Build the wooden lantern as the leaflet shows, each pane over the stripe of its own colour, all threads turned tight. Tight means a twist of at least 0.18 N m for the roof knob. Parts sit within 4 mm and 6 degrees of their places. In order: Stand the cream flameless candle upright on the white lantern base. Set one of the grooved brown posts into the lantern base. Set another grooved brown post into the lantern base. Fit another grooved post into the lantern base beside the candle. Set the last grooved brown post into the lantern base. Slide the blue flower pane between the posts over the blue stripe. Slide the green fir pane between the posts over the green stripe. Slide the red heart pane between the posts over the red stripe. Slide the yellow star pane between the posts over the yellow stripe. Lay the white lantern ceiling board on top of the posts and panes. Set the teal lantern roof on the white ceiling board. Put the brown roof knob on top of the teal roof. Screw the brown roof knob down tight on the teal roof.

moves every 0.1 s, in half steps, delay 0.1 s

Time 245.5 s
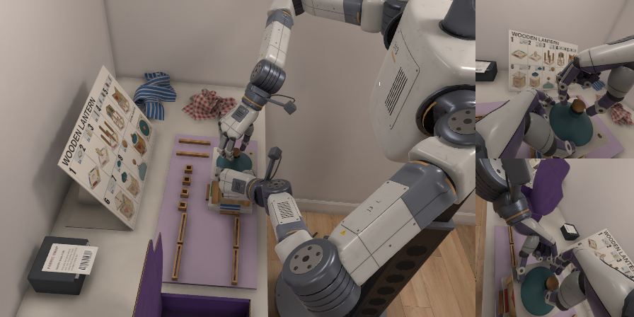C546 R513695444500600500427500431036t515521625i523572626m506573625r490540566l479539559e548625539 L513708435504563577600503492055t524500624i519403626m507456573r490459565l478460558e542642323

hold
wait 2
R495504507501466498500t500501500i500498500m500499500e493462503
R495506511501434498500i500499500e482422497
R489502512500438500500e478418489
R491502506e485454490
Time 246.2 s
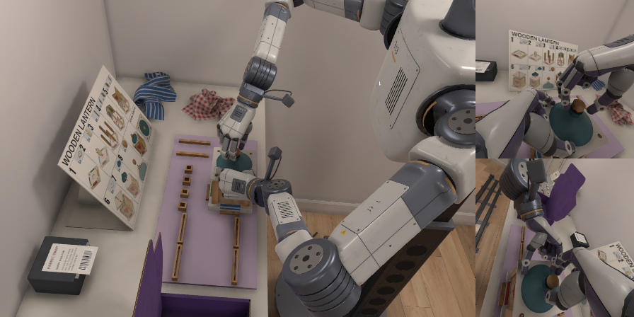C546 R514696445500600501449501414035t515522625i523571626m506572625r490540566l479539559e547618539 L513708435504563577600503492055t524500624i519403626m507456573r490459565l478460558e542642323

R493502503500492500500
R496502502
hold
R499502502498500499500
Rt500502500i500498500m500499500
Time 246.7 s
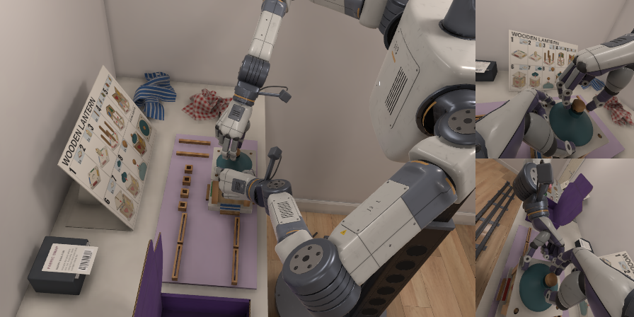C546 R513696445500600500456500410034t515522625i523571626m506572625r490540566l479539559e545612538 L513708435504563577600503492056t524500624i519403626m507456573r490459565l478460558e542642323

R497500500t500505500i500494500m500495500
Rt500505500i500494500m500495500
R497500500500502500500t500505500i500494500m500495500
Rt500505500i500494500m500495500
R497502500t500505500i500499500m500495500
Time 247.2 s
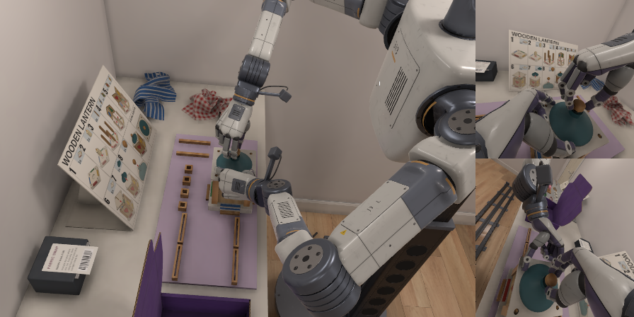C546 R513696445500600500455500411023t515528625i524565626m506566625r490540566l479539559e545612538 L513708435504563577600503492056t524500624i519403626m507456573r490459565l478460558e542642323

R497502500500502500500t500500499m500495500
Rt500503499i500495499m500499499
R497502500498502499500t501516496i499489497m500494497r500500498l500500499
R497502500498502499500t503525492i498485495m500490495r500500497l500500497
R496500502500504500500t503525491r500500497l501500497
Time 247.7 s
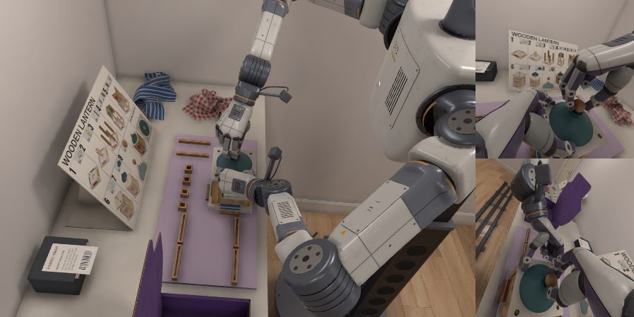C546 R513696445500600499454500411019t514529625i524563626m506562625r490540565l478539559e546613538 L513708435504563577600503492056t524500624i519403626m507456573r490459565l478460558e542642323

R497500500500504500500t503525491r500500497
R497500500500504500500t503525491i497485495m499490496r500500497l501501498
Rr500500497l501501498
Rr500500497l500500498
Rt504525491r500501497l500500498
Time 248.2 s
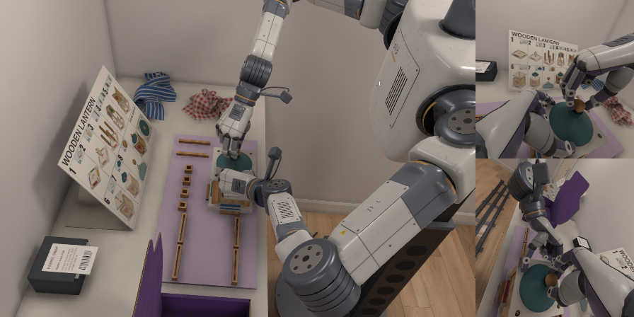C546 R513696445500600500451500413017t514530624i524563626m506562625r490540561l479540555e546614539 L513708435504563577600503493056t524500624i519403626m507456573r490459565l478460558e542642323

hold
Rr500501498l500501498
hold
Rr500501498
hold
R497500500
Rr500501499l500501499
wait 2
Rt506525491r499501500
hold
Rt507525491
hold
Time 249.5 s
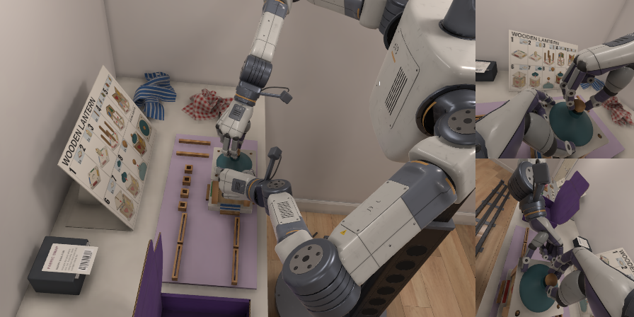C546 R513696445500600500451500413017t515530624i524563626m505561625r490543556l478542551e546614539 L513708435504563577600503492056t524500624i519403626m507456573r490459565l478460558e542642323

hold
Rt505525491m500491496
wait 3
R500500500500518500500
R500500500500532500500
R500500500500526500500
hold
hold
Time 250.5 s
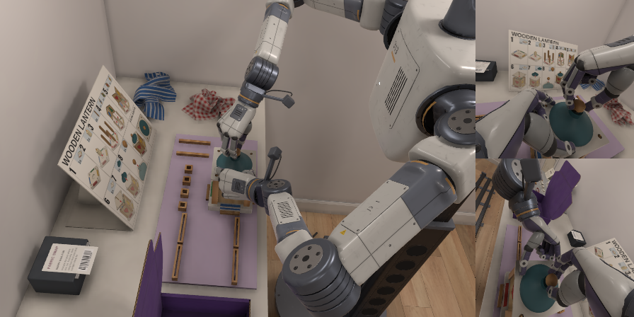C546 R513696445500600500439500421017t512530624i524563626m506562625r490543556l478542551e548618540 L513708435504563577600503492056t524501624i519404626m507456573r490459565l478460558e542642323

hold
Rt506518497i497487496
Rt507519497
Rt508519496
hold
Rt509519496
Rt510519496
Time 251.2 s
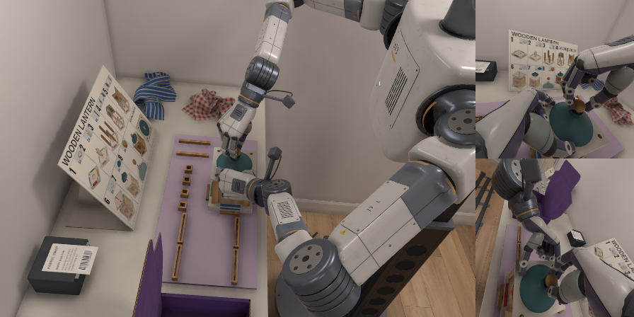C546 R513695445500600500439500421018t513529626i523563626m506562625r490543556l478542551e547618540 L513708435504563577600503492056t524501624i519404626m507456573r490459565l478460558e542642323

hold
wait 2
R496500502498502499500t500519495i500494498m500497499r501497509l501497508
Rt500530489i499488496m500492496r500498507l501498506
R497500500500502500500t503540482i498483493m500486493r500500502l501499502
R497500500500502500500t504540482i497481493m500483492r500500497
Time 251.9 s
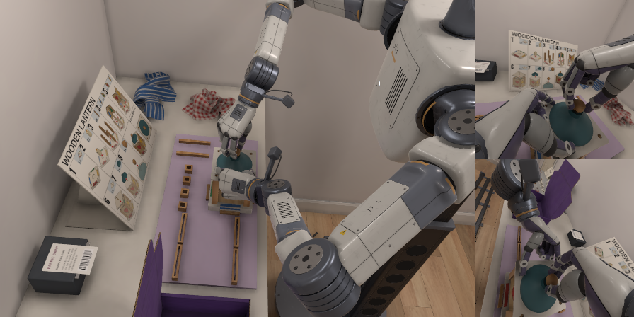C546 R513695445500600500439500421018t514530626i524563626m506563625r490540563l479539556e548618540 L513708435504563577600503492056t524500624i519403626m507456573r490459565l478460558e542642323

R496500499500502500500r500500497l501501498
Rr500501497l500501498
Rr500501497l500500498
Rl500500498
hold
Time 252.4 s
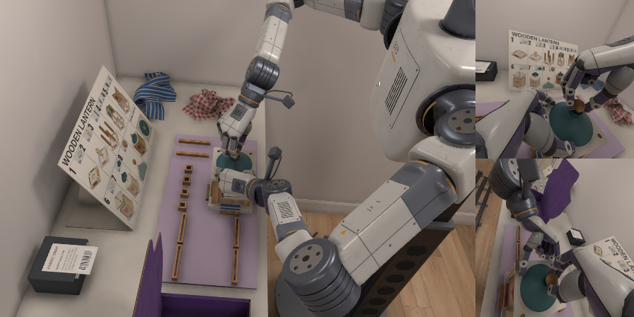C546 R513696445500600500437500422017t514531626i526563626m507563625r490542558l479541553e548619540 L513708435504563577600503493056t524500624i519403626m507456573r490459565l478460558e542642323

Rr500501498l500501499
hold
Rt506538483l500501499
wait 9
R498500499500518500500
R498500499499532502500
R497500498499528502500
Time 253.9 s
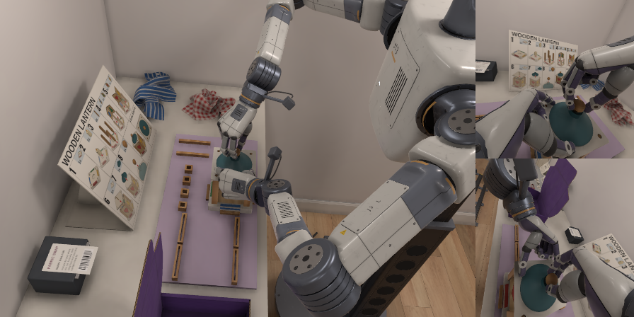C546 R513696445500600500432500427016t514531626i526562626m507563625r490542556l478542551e548620540 L513708435504563577600503492056t524501624i519404626m507456573r490459565l478460558e542642323

hold
hold
hold
R496500499498512499500
R496500499498522499500
R496500499500518500500
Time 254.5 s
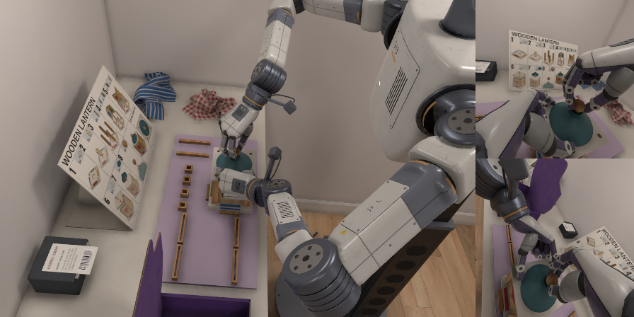C546 R513696445500600500424499435016t511531626i526561626m507564625r490542556l478542551e549624540 L513708435504563577600503492055t524500624i519403626m507456573r490459565l478460558e542642323

hold
hold
R496500499500514500500
R496498499500526500500e492510487
R496498499500522500500
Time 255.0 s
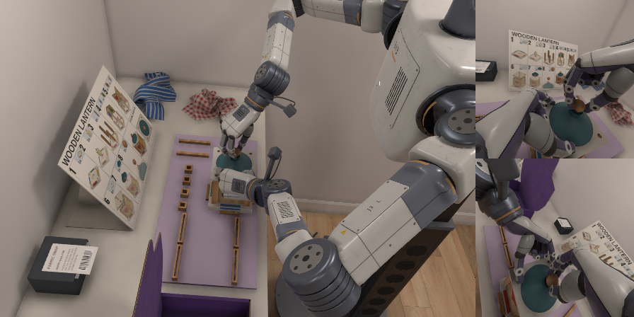C546 R514696445500600500418499443016t509532625i526561626m507564625r490542556l478542551e549627539 L513708435504563577600503492055t524500624i519403626m507456573r490459565l478460558e542642323

hold
hold
hold
R496500499500512500500
R496500499500522500500
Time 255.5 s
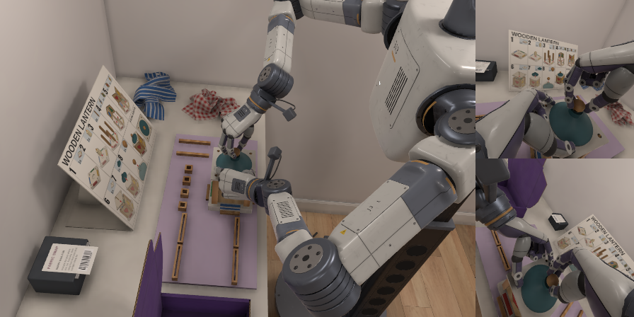C546 R514696445499600500413499451015t507532625i526560625m507564625r490542556l478542551e548628538 L513708435504563577600503492055t524500624i519403626m507456573r490459565l478460558e542642323

R496498499500518500500
hold
hold
R496498499500508500500
R497498498500512500500
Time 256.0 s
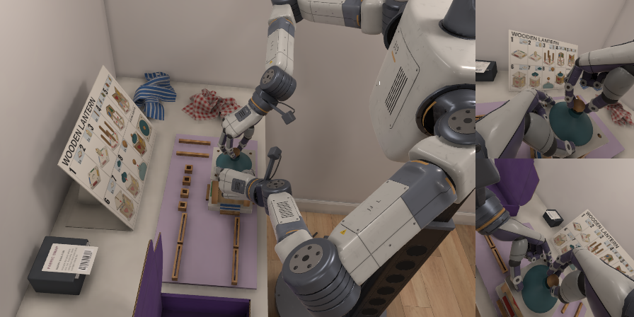C546 R514696445499600500408499460014t505533625i526559625m507565626r490542556l478542551e547630536 L513708435504563577600503492055t524500624i519403626m507456573r490459565l478460558e542642323

R497498498500510500500
R497498498
hold
hold
Rt521536485
hold
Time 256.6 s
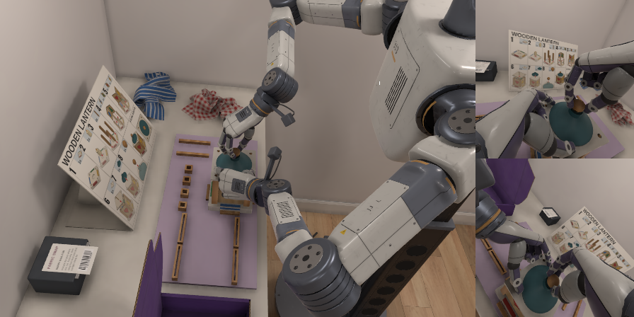C546 R514696444499600500406499465014t504533624i525558625m507565626r490542556l478542551e547631535 L513708435504563577600503492055t524500624i519403626m507456573r490459565l478460558e542642323

hold
hold
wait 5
R496500499498508499500
R496500499498516499500
hold
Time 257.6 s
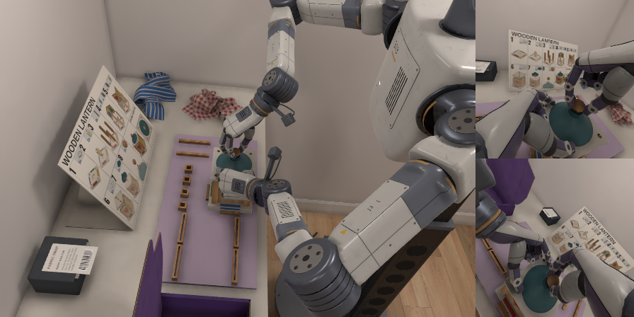C546 R514696444499600499406499467015t508532625i525558625m507565626r490542556l478542551e547631535 L513708435504563577600503492055t524500624i519403626m507456573r490459565l478460558e542642323

R496500499500506500500
hold
Rt499528487i497491496
Rt499522488i497488495
R502502504501506498500
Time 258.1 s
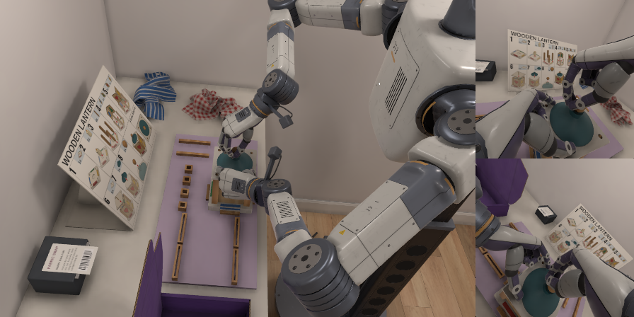C546 R513695444499600499404499472000t525548621i524557624m507559624r490542556l478542551e546632533 L513708435504563577600503492056t524501624i520404626m507456573r490459565l478460558e542642324

R502502504501512498500
R502502504501514498500
R502502504
hold
hold
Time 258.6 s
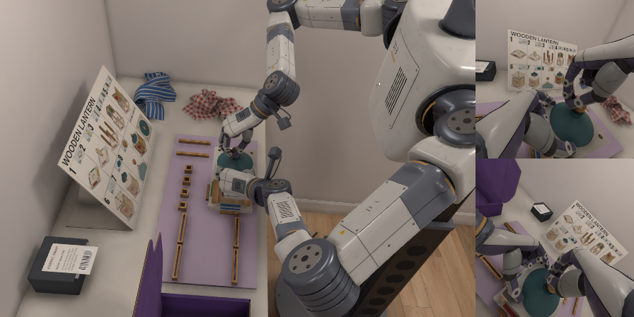C546 R513695443499600499402499479000t525549621i523557625m507559624r490542556l478542551e545634532 L513708435504563577600503492056t524501624i520405626m507456573r490459565l478460558e542642323

R500500503t491482503i501512501m500512502r500498510l501497509
R497500500t490472503i501520501m500518501
R497500500t490472504m499522501
R498504503t489469502m499511500
R498502503t492480499i500502500m500502500
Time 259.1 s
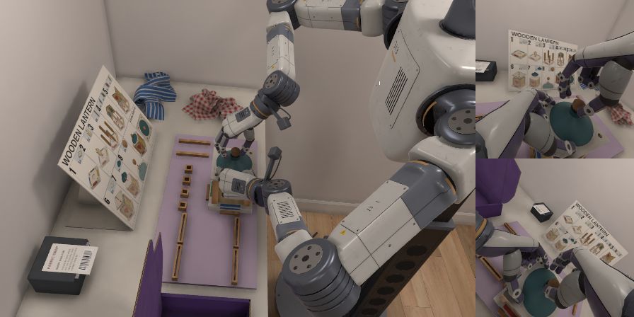C546 R513695443499600499402499479038t517524624i524576626m506578625r490540566l479539560e545634531 L513708435504563577600503492056t524501624i519404626m507456573r490459565l478460558e542642323

R498500503t498494500m500497500
R499500504t501503501
R500500507t502506501
R499500504t502504500
Re497492500
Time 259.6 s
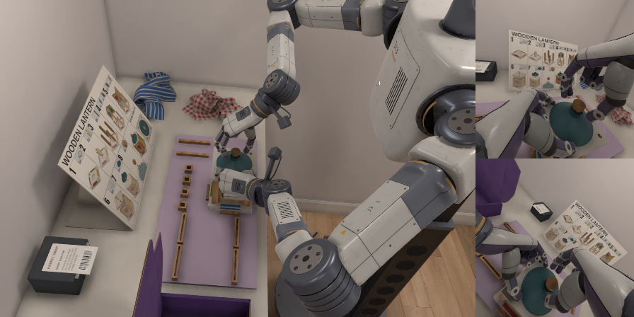C546 R513694444499600500402499479046t514516625i524577626m506576625r490540566l479539560e545633532 L513708435504563577600503492056t524500624i519404626m507456573r490459565l478460558e542642323

hold
hold
hold
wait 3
R499504502
hold
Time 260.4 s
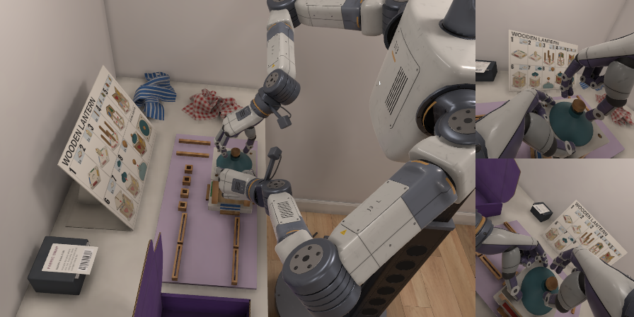C546 R513694444499600500402499479044t515517624i524577626m506576625r490540566l479539560e545632532 L513708435504563577600503492056t524501624i519404626m507456573r490459565l478460558e542642323

hold
hold
R496486502 Lt492501500i498502500
R496468502 L501516498t492502500i498500500m500500501l501500501
R495450504 L501506498t492504500i498499500r500500501
R497442510502496501500 L503494500i497498500
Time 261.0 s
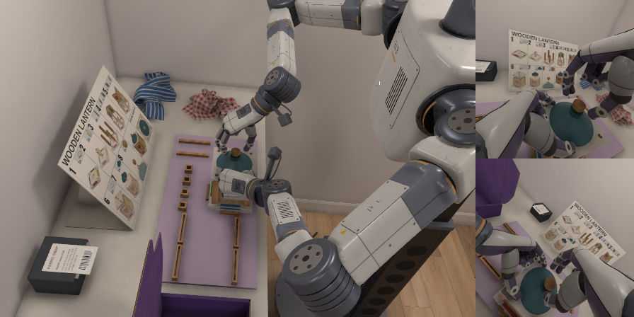C546 R513692444499600500402499479044t515517624i524577626m506576625r490540566l479539560e545631532 L513708435504563577600502492056t524501624i520404626m507456573r490459565l479460559e542642323

R500440537507486507500 L501480498t490505500
R505444565511478513500e542444565 L500466493497500500500t491503499i496499499
R508456585514472515500 L503456472491504506500t497501500i498500500
R510468586513470517500 L506454447481510513500t501499500i499500500
R509480570510476514500 L507462421473514520500
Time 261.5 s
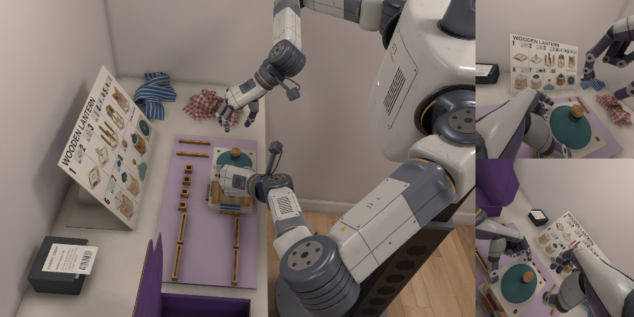C546 R513678456492600505406494466044t515517624i524577626m506576625r490540566l479539560e552620544 L513702432504566575600503492062t513506624i515402625m507456574r490459566l479460559e541635321

R503488547506484509500 L507470411471516523500
R499496522 L506480423476514520500
R498500506502498501500 L502488445482510514500
L501496471
R500502500500500500500 L500498493498502503500
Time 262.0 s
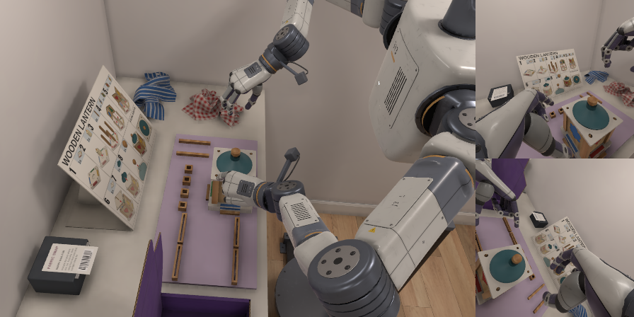C546 R514675467483598509412489454044t515517624i524577626m506576625r490540566l479539560e564617554 L515695413499581559596516479060t515504624i515402626m507456574r490459566l479460559e547620309

hold
hold
hold
hold
hold
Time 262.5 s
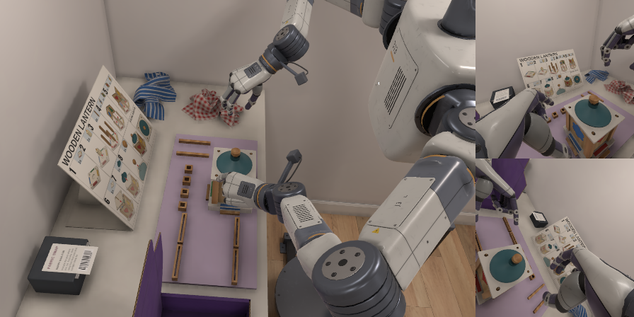C546 R514675467483598509412489454044t515517624i524577626m506576625r490540566l479539560e564617554 L515695412499581558596517478060t515504624i515402626m507456574r490459566l479460559e547619308

R501500498
hold
hold
hold
R500500500
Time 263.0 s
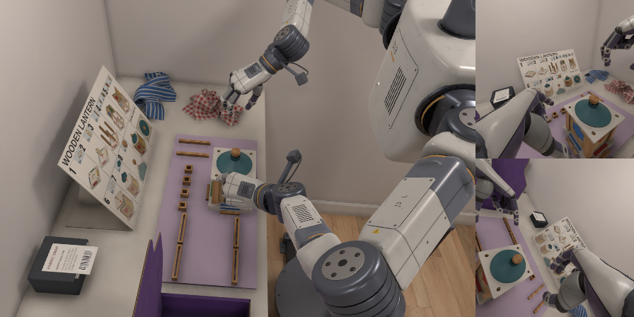C546 R514675466483598509412489454044t515517624i524577626m506576625r490540566l479539560e564617554 L515695412499581558596517478060t515504624i515402626m507456574r490459566l479460559e547619308

hold
hold
hold
hold
hold
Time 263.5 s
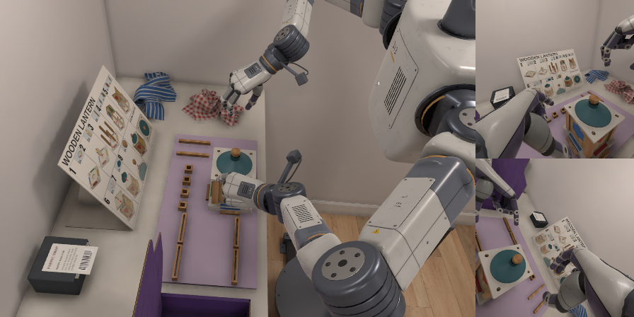C546 R514675466483598509412489454044t515517624i524577626m506576625r490540566l479539560e564617554 L515695412499581558596517478060t515504624i515402626m507456574r490459566l479460559e547619308

done
